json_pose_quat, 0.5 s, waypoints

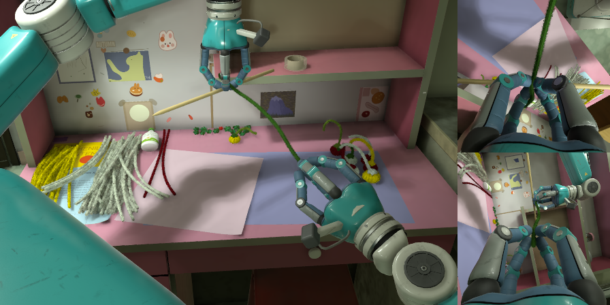R 472 -49 218, 28 95 15, 74 -32 59, 11, tips 0 -13 123, 12 0 124, 0 12 124, -12 0 124. L 560 192 261, -1 0 -100, -75 -67 1, 1, tips 0 5 120, 9 0 120, 0 -9 120, -11 0 121. Camera -1 -329 582, 63 58 -52, 67 -74 -2
{"right": {"position": [0.472, -0.049, 0.218], "rotation": [0.239, -0.374, -0.532, -0.721], "gripper": 0.011, "thumb": [0.000, -0.013, 0.123], "index": [0.012, 0.000, 0.124], "middle": [0.000, 0.012, 0.124], "ring": [-0.012, 0.000, 0.124]}, "left": {"position": [0.560, 0.192, 0.261], "rotation": [0.002, 0.913, -0.409, -0.003], "gripper": 0.001, "thumb": [0.000, 0.005, 0.120], "index": [0.009, 0.000, 0.120], "middle": [0.000, -0.009, 0.120], "ring": [-0.011, 0.000, 0.121]}}

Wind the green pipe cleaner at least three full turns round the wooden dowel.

{"right": {"position": [0.472, -0.049, 0.219], "rotation": [0.241, -0.369, -0.531, -0.723], "gripper": 0.000, "thumb": [0.000, -0.003, 0.123], "index": [0.000, 0.000, 0.125], "middle": [0.000, 0.000, 0.125], "ring": [0.000, 0.000, 0.125]}, "left": {"gripper": 0.000, "thumb": [0.000, -0.015, 0.105], "index": [-0.018, 0.000, 0.098], "middle": [0.000, 0.018, 0.097], "ring": [0.017, 0.000, 0.098]}}
